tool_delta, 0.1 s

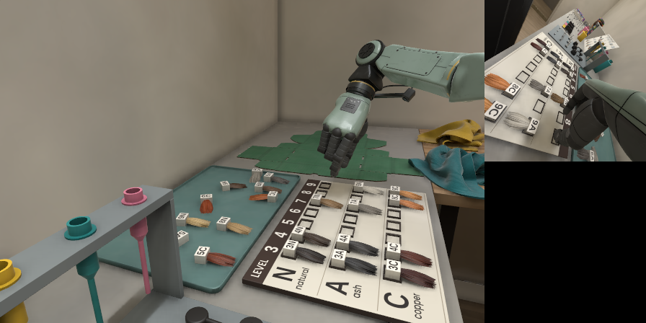R 222 269 748, -14 98 16, -59 5 -80, 23, tips 20 27 149, 20 85 150, 8 53 89, -14 48 79. Base. Camera 1149, -1 32 95, 100 3 0

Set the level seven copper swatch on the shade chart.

R460534510495496489501t500500500i500500500m500499500r500500500 B500500500
